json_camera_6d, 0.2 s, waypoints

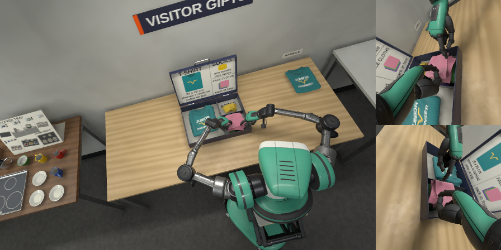R 432 -2 1485, 21 47 86, -93 -18 33, 0, tips 33 78 94, 29 110 122, 6 40 64, -10 37 59, -22 37 55. L 250 25 1486, 13 49 86, -68 67 -29, 0, tips 33 -78 94, 29 -109 121, 5 -40 63, -10 -37 59, -22 -37 54. Base. Camera 2270, -16 -46 -87
{"right": {"position": [0.432, -0.002, 1.485], "rotation": [-0.311, 0.862, -0.400, -0.927, -0.182, 0.328], "gripper": 0.000, "thumb": [0.033, 0.078, 0.094], "index": [0.029, 0.110, 0.122], "middle": [0.006, 0.040, 0.064], "ring": [-0.010, 0.037, 0.059], "little": [-0.022, 0.037, 0.055]}, "left": {"position": [0.250, 0.025, 1.486], "rotation": [0.722, 0.548, -0.422, -0.680, 0.674, -0.288], "gripper": 0.000, "thumb": [0.033, -0.078, 0.094], "index": [0.029, -0.109, 0.121], "middle": [0.005, -0.040, 0.063], "ring": [-0.010, -0.037, 0.059], "little": [-0.022, -0.037, 0.054]}, "base": [0.000, 0.000, 0.000]}

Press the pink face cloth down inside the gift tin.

{"right": {"position": [0.432, -0.004, 1.487], "rotation": [-0.304, 0.865, -0.400, -0.927, -0.171, 0.335], "gripper": 0.000, "thumb": [0.033, 0.078, 0.094], "index": [0.029, 0.110, 0.121], "middle": [0.006, 0.040, 0.064], "ring": [-0.010, 0.038, 0.059], "little": [-0.022, 0.038, 0.055]}, "left": {"position": [0.250, 0.025, 1.486], "rotation": [0.722, 0.548, -0.422, -0.680, 0.674, -0.288], "gripper": 0.000, "thumb": [0.033, -0.078, 0.094], "index": [0.029, -0.109, 0.121], "middle": [0.005, -0.041, 0.064], "ring": [-0.010, -0.038, 0.058], "little": [-0.022, -0.037, 0.054]}, "base": [0.000, 0.000, 0.000]}
